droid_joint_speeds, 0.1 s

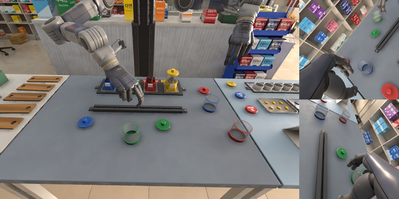R joints 29 70 -80 75 78 -58 -16, 567 -33 98, -1 0 -100, 54 84 0, 73, tips 15 3 124, 24 91 125, 6 91 125, -10 40 66, -22 39 60. L joints 95 87 -82 107 96 -62 -10, 425 373 202, 0 0 -100, -93 36 0, 29, tips 15 -25 125, 23 -69 126, 6 -69 125, -10 -40 66, -21 -39 60. Torso joints 565. Base. Camera 982 36 445, -77 1 -64, 0 100 2

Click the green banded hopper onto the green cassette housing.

[-0.55, 0.24, 0.02, -1.01, 0.12, 0.27, 0.10, 0.24, 0.000, 0.000, 0.000, 0.000, 0.000, 0.000, 0.000, 0.000, 0.000, 0.000, 0.000, 0.000, 0.000, 0.000, 0.000, 0.01, -0.01, -0.01, 0.00, -0.01, 0.01, 0.00, 0.70, 0.000, 0.000, 0.000, 0.000, 0.000, 0.000, 0.000, 0.000, 0.000, 0.000, 0.000, 0.000, 0.000, 0.000, 0.000, 0.006, 0.000, 0.000, 0.00]
